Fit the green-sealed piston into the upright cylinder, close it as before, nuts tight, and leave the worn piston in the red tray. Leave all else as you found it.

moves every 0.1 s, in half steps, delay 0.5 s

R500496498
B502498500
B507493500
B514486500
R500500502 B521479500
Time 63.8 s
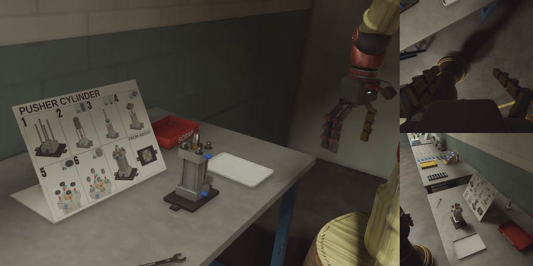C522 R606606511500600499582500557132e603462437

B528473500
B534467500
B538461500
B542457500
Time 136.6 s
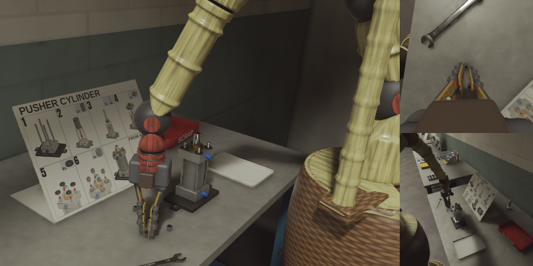C522 R484655478501600500401501512012e538495480

hold
hold
R502478500500512500540
R502454500500526500540
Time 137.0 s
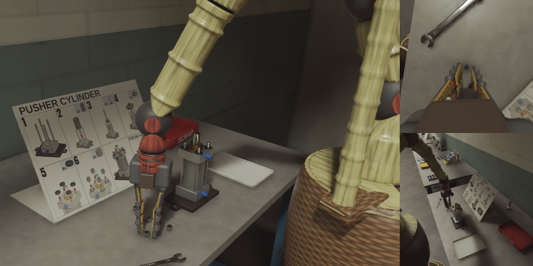C522 R485655478500600500401500512023e538495480

R502418500500544502540
R504396499500558500540
R500372498500572500540
R502364500500578498540
R505362507500580498540
R511368516500580498536
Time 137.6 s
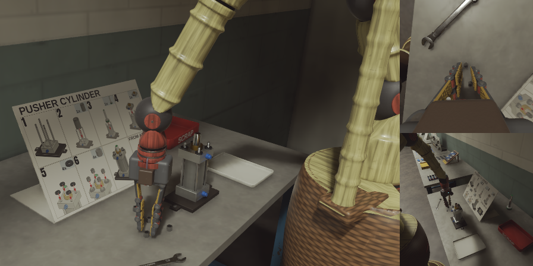C522 R484650478500600500403500523023e542489480

R525388539498578500500
R540414567498576500500
R556450594500576498500
R564474612500578498500
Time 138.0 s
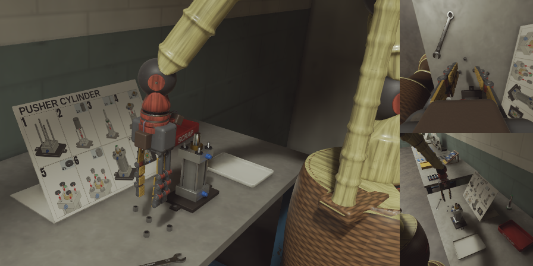C522 R485625478500600500426500567054e557475480

R569492619500580498500
R569496619500582498500
R568498615502578498500
R562502605502570498500
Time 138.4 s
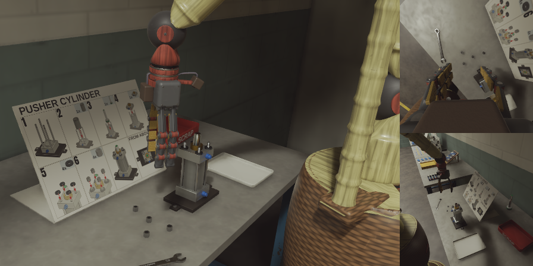C522 R490605488499600499471500596086e571466485

R548520578502550498500
R533540551502530498500
R516568523502512498500
R506582509502504498500
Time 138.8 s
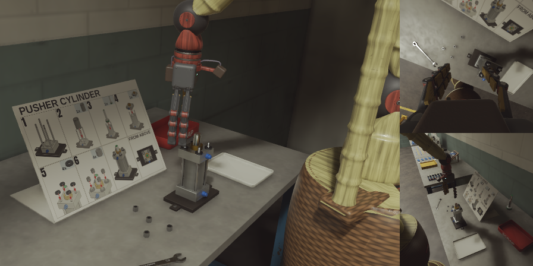C522 R503603511499600499526501596086e580463493

R504576501
R504554499502500500475
R504526499
hold
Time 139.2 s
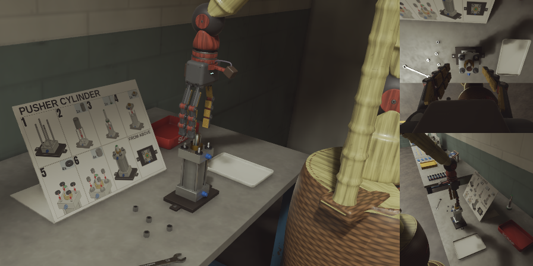C522 R511609526499600499555501583086e578465498

hold
hold
hold
hold
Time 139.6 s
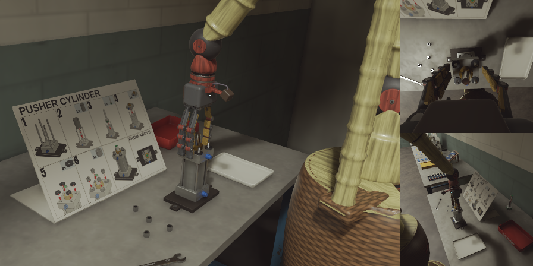C522 R511623526500600500556500583086e570471501

R504498501
hold
hold
hold
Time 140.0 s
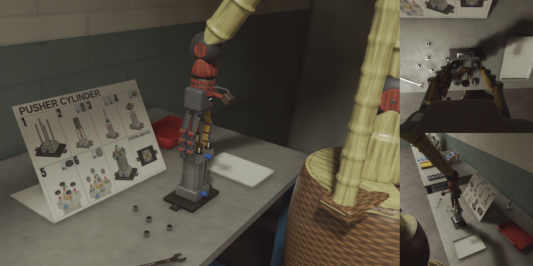C522 R511623526500600500556500583070e570471501

hold
R504484501
R504468501
R504442501
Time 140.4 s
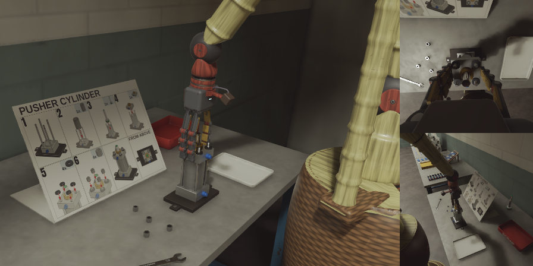C522 R511623526500600500556500583069e570471501

R504422499
R502406500500500500500
R500404498
R491420492
R479444482
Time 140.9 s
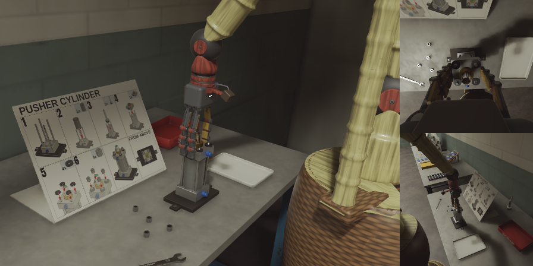C522 R511618526500600500556500583069e574468500

R458468466
R440482450
R428492438
R423494433
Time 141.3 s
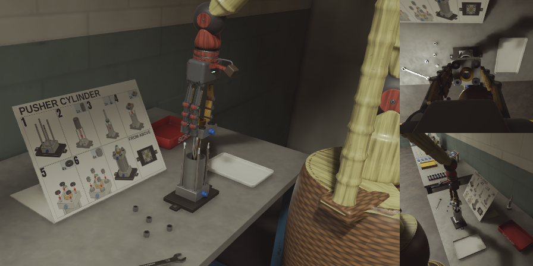C522 R511601525500600500556500583069e583462495

R421494432
R423494433
R421494434
R421494434
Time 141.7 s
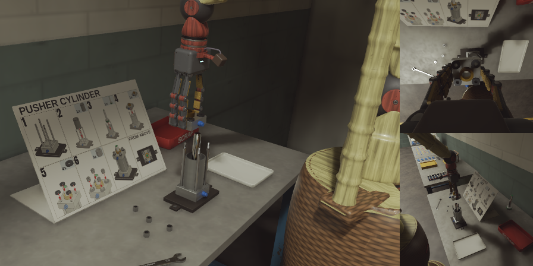C522 R499598516501600501556499583069e578463493

R421494432
R421498432
R425508435
R430526440
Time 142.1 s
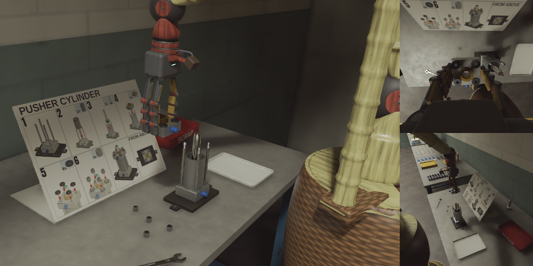C522 R483598503501600501556499583069e567467489

R444548453
R460570466
R481588482
R495596493
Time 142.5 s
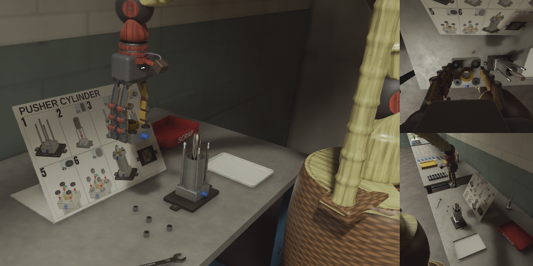C522 R467599489501600501556499583069e555473485

R502600500
R504602501
R504602501
R504600501
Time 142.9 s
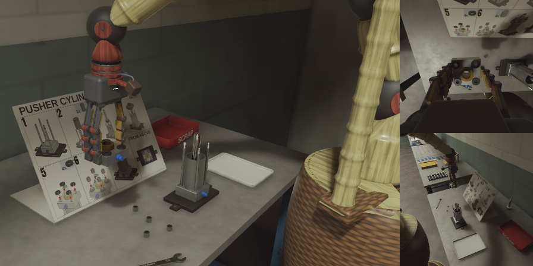C522 R457613481501600501556499583069e543482482

R504590501
R504578501
R506556501
R504534503
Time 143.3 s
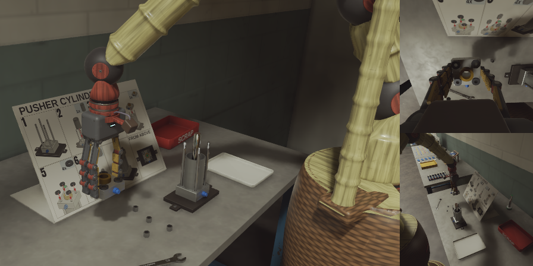C522 R457635481501600500556499583069e534493481

R502516502
R504508501
hold
R504500501500500500517
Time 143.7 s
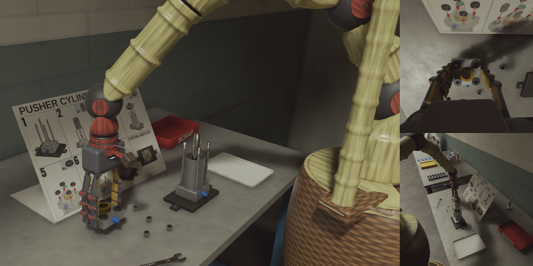C522 R457652481501600500556499583069e527503481

hold
hold
hold
hold
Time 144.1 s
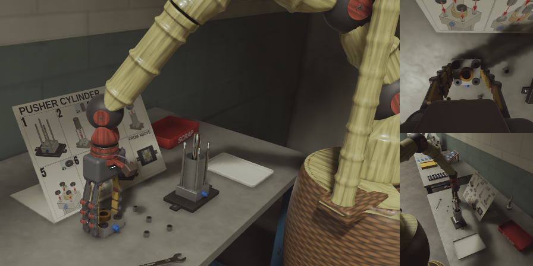C522 R457655481500600500556500583069e526505481

hold
hold
hold
R502496498
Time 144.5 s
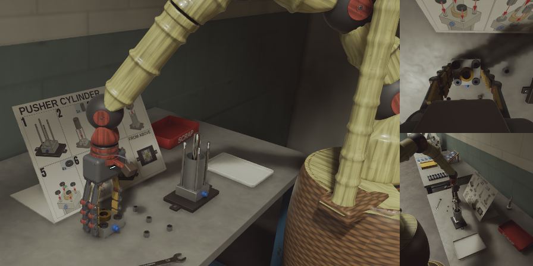C522 R457655481500600500555500583073e526506481

hold
hold
hold
R504476501
R504452499
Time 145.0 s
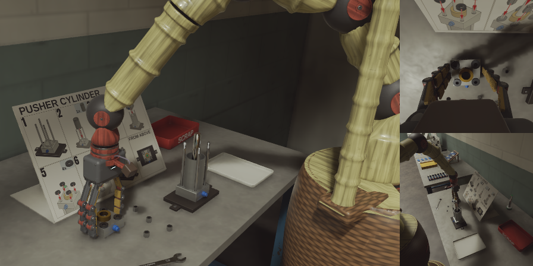C522 R457655481500600500555500583086e526506482

R502416498
R502394498
R500370500
R504362501
R509360506
R518366514500500498460
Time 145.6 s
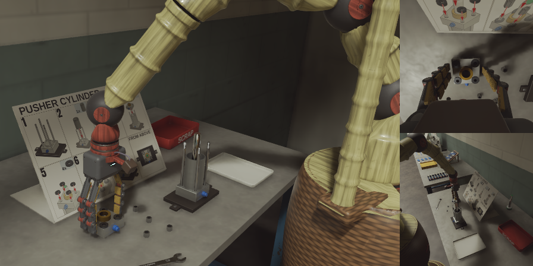C522 R457650481500600500555500583086e530500481

R541388532500500498460
R564418551500500498460
R589452570
R601476580
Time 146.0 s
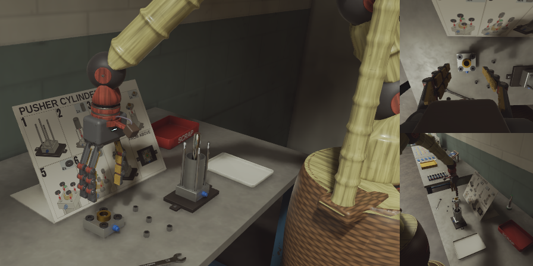C522 R457625481499600500555500583086e541485482

R608492585500500498460
R606496587500500498462
R608498585
R606498585
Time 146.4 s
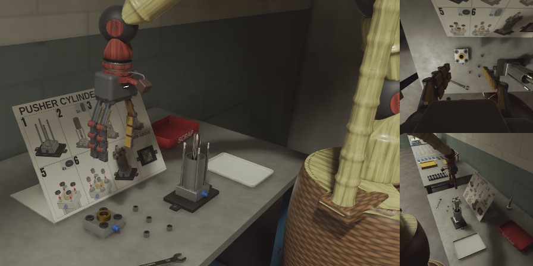C522 R466605489499600500555501583084e555473486

R605498583
R597498579
R578510561
R555524543
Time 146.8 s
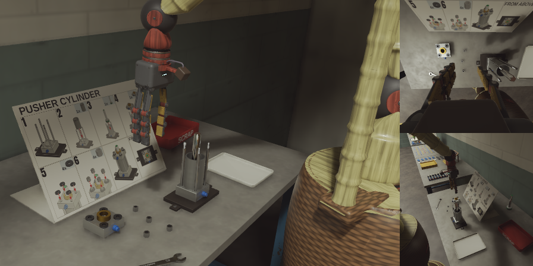C522 R487603506499600499555501583052e569467492

R528538522
R511542508502500498475
R504530501
hold
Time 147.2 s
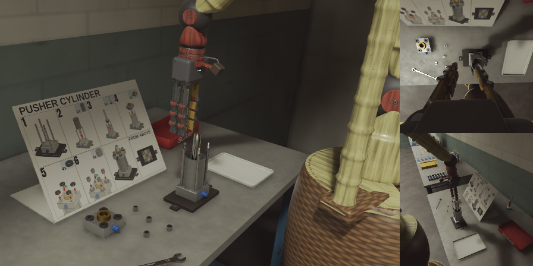C522 R506603522499600499555501583044e580464496

hold
hold
hold
hold
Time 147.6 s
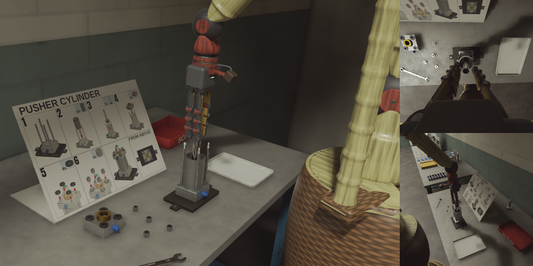C522 R511611526500600499555500583029e577466498

hold
hold
hold
hold
